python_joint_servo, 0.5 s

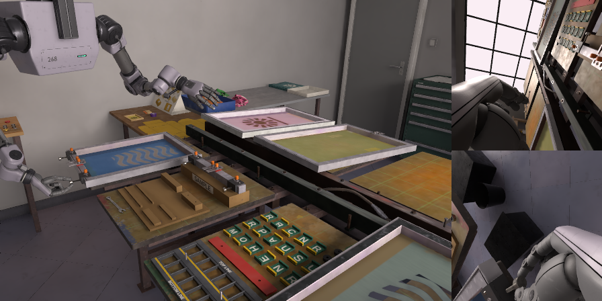R joints -53 3 103 87 -40 36, 85 -88 13, 37 93 1, 39 -14 -91, 2, tips 14 35 124, 22 60 125, 5 44 66, -12 41 58, -27 38 53. L joints -24 35 132 -11 -51 4, 427 413 282, 42 53 -74, -90 36 -26, 96, tips 15 12 123, 26 -105 124, 5 -106 125, -16 -106 122, -40 -102 103. Torso joints 707. Base. Camera 1378 -776 668, -54 76 -36, 81 58 0
right.servo_j([-0.931, 0.061, 1.804, 1.513, -0.706, 0.621])
right.gripper.move(0.002)
right.move_thumb(0.014, 0.035, 0.124)
right.move_index(0.022, 0.060, 0.125)
right.move_middle(0.005, 0.044, 0.066)
right.move_ring(-0.012, 0.041, 0.058)
right.move_little(-0.027, 0.038, 0.053)
left.servo_j([-0.417, 0.610, 2.306, -0.185, -0.897, 0.065])
left.gripper.move(0.096)
left.move_thumb(0.015, 0.012, 0.123)
left.move_index(0.026, -0.105, 0.124)
left.move_middle(0.005, -0.106, 0.125)
left.move_ring(-0.016, -0.106, 0.122)
left.move_little(-0.040, -0.102, 0.103)
torso.move(0.707)
base.move(0.000, 0.000, 0.000)

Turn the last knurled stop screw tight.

right.servo_j([-0.778, 0.113, 1.846, 1.207, -1.300, 1.812])
right.gripper.move(0.000)
right.move_thumb(0.017, 0.049, 0.119)
right.move_index(0.021, 0.047, 0.120)
right.move_middle(0.005, 0.045, 0.063)
right.move_ring(-0.012, 0.043, 0.056)
right.move_little(-0.027, 0.040, 0.051)
left.servo_j([-0.417, 0.613, 2.307, -0.184, -0.898, 0.068])
